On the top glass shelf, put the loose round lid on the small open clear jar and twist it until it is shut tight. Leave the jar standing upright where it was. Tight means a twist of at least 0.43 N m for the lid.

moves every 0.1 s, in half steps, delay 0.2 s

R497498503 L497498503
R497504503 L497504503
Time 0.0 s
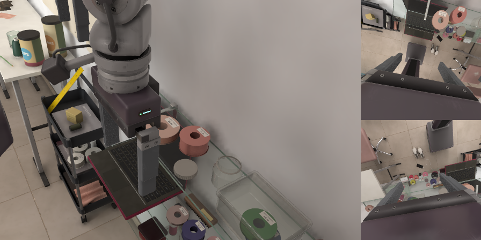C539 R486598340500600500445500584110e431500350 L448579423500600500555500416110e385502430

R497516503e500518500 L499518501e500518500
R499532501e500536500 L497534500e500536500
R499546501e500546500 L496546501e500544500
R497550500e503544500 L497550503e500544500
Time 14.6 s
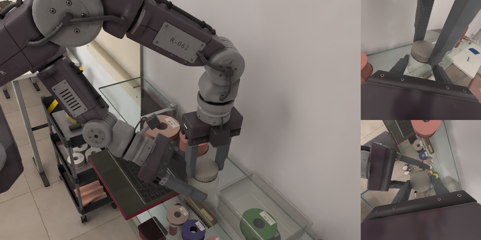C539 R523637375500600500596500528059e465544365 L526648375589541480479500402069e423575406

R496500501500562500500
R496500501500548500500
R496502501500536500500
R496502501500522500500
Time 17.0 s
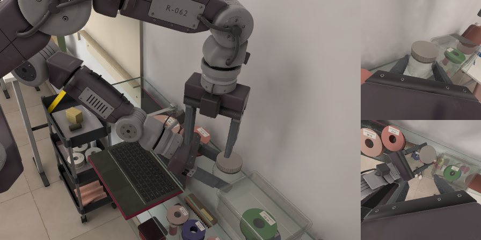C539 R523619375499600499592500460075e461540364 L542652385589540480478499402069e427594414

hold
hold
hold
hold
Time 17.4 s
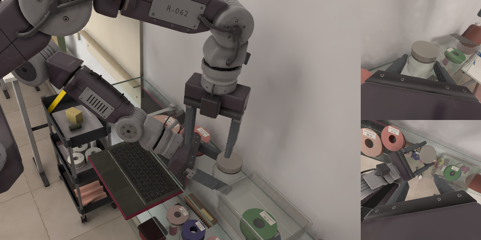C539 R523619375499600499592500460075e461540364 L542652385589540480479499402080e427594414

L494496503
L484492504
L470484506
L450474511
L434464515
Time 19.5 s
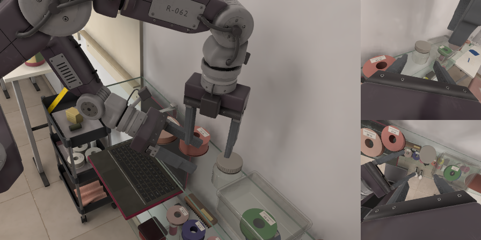C539 R523619375499600499592500460075e461540364 L521641390589540480479499402080e422562414

done
